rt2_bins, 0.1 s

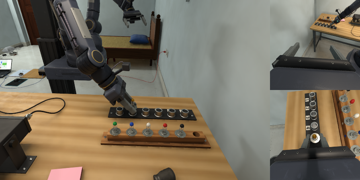R 394 -575 37, 62 0 -78, 0 -100 0, 33. L 397 15 259, 34 -82 -45, -94 -34 -9, 110. Camera 403 -1040 380, 0 87 -50, 100 2 3

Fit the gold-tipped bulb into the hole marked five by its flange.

0 128 128 127 128 128 128 212 128 128 128 128 128 128 0
